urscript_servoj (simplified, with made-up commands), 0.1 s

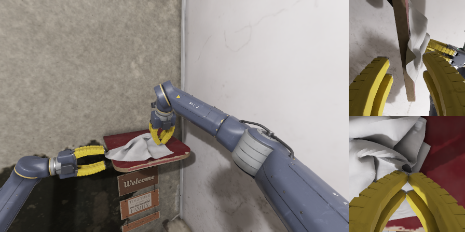R joints 99 6 -72 52 -141 107 -8, 819 -10 1250, 40 12 -91, 31 -95 1, 0. L joints 54 30 -18 72 -92 78 11, 776 223 1203, 39 -92 -4, 1 -3 100, 47. Camera 113 -9 1536, 97 -9 -24, -9 -100 0
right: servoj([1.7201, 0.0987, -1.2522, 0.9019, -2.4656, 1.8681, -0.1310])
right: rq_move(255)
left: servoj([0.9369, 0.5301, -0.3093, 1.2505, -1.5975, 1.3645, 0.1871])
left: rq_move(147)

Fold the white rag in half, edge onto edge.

right: rq_move(254)
left: servoj([0.9391, 0.5254, -0.3121, 1.2495, -1.5998, 1.3603, 0.1901])
left: rq_move(149)
